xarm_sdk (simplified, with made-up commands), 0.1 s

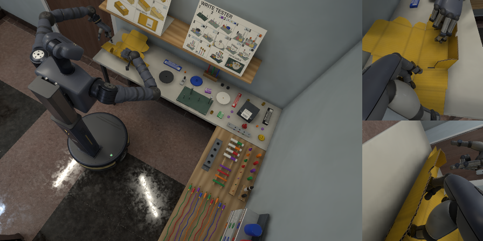R 545 -41 830, 46 4 -89, -1 100 4, 57, tips 15 11 124, 24 83 125, 7 83 125, -10 41 66, -22 39 59. L 572 176 875, -41 -13 -90, -41 91 6, 56, tips 15 2 125, 15 -94 127, 6 -44 74, -10 -40 66, -22 -39 60. Base. Camera -424 -790 2324, 42 9 -90, 44 -89 12
right.set_servo_cartesian([545.1, -41.2, 830.1, 177.3, 27.5, 179.5])
right.set_gripper_position(506)
right.move_thumb(15.1, 10.9, 124.3)
right.move_index(23.8, 83.3, 125.3)
right.move_middle(6.8, 82.9, 125.0)
right.move_ring(-9.8, 40.7, 66.1)
right.move_little(-21.6, 39.5, 59.3)
left.set_servo_cartesian([571.7, 176.4, 875.2, 176.3, -25.1, -154.1])
left.set_gripper_position(494)
left.move_thumb(15.2, 2.1, 124.7)
left.move_index(15.3, -94.0, 127.0)
left.move_middle(6.0, -43.6, 74.5)
left.move_ring(-9.7, -40.0, 66.0)
left.move_little(-21.7, -39.1, 59.6)
base.move(0.0, 0.0, 0.0)

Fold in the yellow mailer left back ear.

right.set_servo_cartesian([541.7, -40.4, 817.5, 177.1, 30.5, 180.5])
right.set_gripper_position(509)
right.move_thumb(15.4, 11.4, 124.3)
right.move_index(23.8, 83.5, 125.3)
right.move_middle(7.1, 82.5, 125.4)
right.move_ring(-9.8, 40.7, 66.2)
right.move_little(-21.4, 39.5, 59.4)
left.set_servo_cartesian([577.7, 177.0, 877.2, 171.8, -32.5, -141.0])
left.set_gripper_position(495)
left.move_thumb(15.0, 2.1, 124.8)
left.move_index(15.1, -97.6, 125.6)
left.move_middle(6.0, -43.6, 73.9)
left.move_ring(-9.7, -40.0, 65.2)
left.move_little(-21.4, -39.1, 58.9)
